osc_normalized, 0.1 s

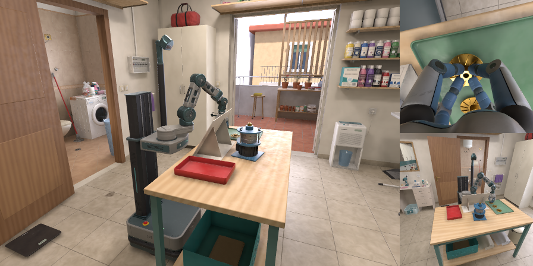R 359 398 35, 0 0 -100, 83 56 0, 18, tips 0 -19 157, 18 0 157, 0 18 158, -19 0 157. Base. Camera 895 -1349 585, -37 88 -29, 92 39 -1

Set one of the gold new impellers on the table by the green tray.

[0.001, 0.000, 0.032, 0.000, 0.000, 0.000, 0.96, 0.000, 0.000, 0.000, 0.000, 0.000, 0.000, 0.000, 0.000, 0.000, 0.000, 0.000, 0.000, 0.000, 0.000, 0.000]
